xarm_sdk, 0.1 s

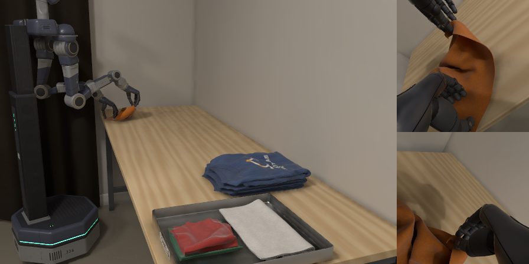R 519 -128 107, 9 -1 -100, 99 -8 9, 0, tips 14 37 126, 21 53 126, 3 51 127, -13 47 121, -28 49 109. L 398 -11 17, 1 0 -100, -93 36 -1, 40, tips 15 -19 124, 21 -75 126, 4 -74 125, -13 -75 121, -27 -76 110. Base. Camera -544 -2214 577, 59 76 -27, 80 -60 2
right.set_servo_cartesian([519.2, -128.5, 107.3, 175.0, 0.0, 85.6])
right.set_gripper_position(1)
right.move_thumb(14.1, 37.0, 125.8)
right.move_index(20.9, 53.5, 126.2)
right.move_middle(3.4, 50.7, 127.0)
right.move_ring(-13.0, 47.2, 121.5)
right.move_little(-27.9, 49.1, 109.4)
left.set_servo_cartesian([397.9, -11.3, 16.6, -179.3, 0.4, -110.8])
left.set_gripper_position(355)
left.move_thumb(14.6, -19.4, 124.1)
left.move_index(20.8, -74.7, 125.7)
left.move_middle(3.9, -74.4, 125.0)
left.move_ring(-12.7, -75.0, 121.4)
left.move_little(-26.9, -76.3, 109.6)
base.move(0.0, 0.0, 0.0)

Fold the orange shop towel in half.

right.set_servo_cartesian([519.1, -128.3, 107.4, 175.0, 0.0, 85.7])
right.set_gripper_position(0)
right.move_thumb(16.3, 54.9, 120.0)
right.move_index(20.6, 45.3, 123.6)
right.move_middle(4.3, 43.6, 123.4)
right.move_ring(-12.9, 47.4, 121.7)
right.move_little(-27.8, 49.8, 109.4)
left.set_servo_cartesian([397.7, -11.0, 14.0, -179.3, 0.4, -110.8])
left.set_gripper_position(354)
left.move_thumb(14.8, -19.4, 125.0)
left.move_index(20.7, -74.8, 125.7)
left.move_middle(4.0, -74.3, 125.8)
left.move_ring(-12.7, -75.1, 121.3)
left.move_little(-27.0, -76.5, 109.6)
base.move(0.0, -0.1, 0.0)
